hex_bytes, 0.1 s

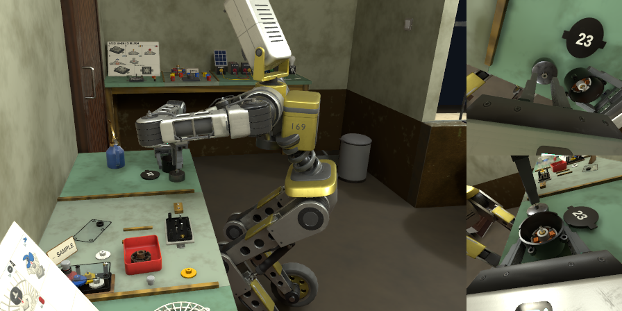R -232 607 1508, 24 34 -91, -97 0 -26, 72. L -196 565 1416, -1 100 0, -46 -1 89, 28. Base. Camera 627, 1 35 94, 100 -2 0

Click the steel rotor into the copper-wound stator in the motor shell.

80080080080080080076B800800847800800800C06800800800
